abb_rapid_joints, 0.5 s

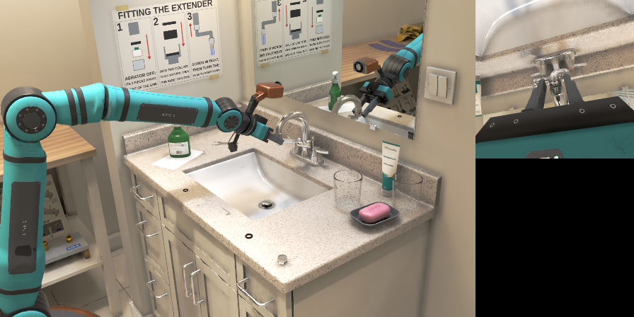R joints -39 9 98 16 19 -18, 718 552 112, 58 58 -57, -70 71 0, 35. Base. Camera 927 -971 733, -20 89 -41, 98 19 -6
MoveAbsJ [-38.7,8.8,98.2,15.7,18.7,-18.1], vmax, fine, tool0;
g_MoveTo 35.2;
Set_base [0.0,0.0,0.0];

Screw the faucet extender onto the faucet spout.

MoveAbsJ [-38.7,9.0,98.7,16.0,18.0,-18.6], vmax, fine, tool0;
g_MoveTo 0.3;
Set_base [-0.2,0.0,0.0];
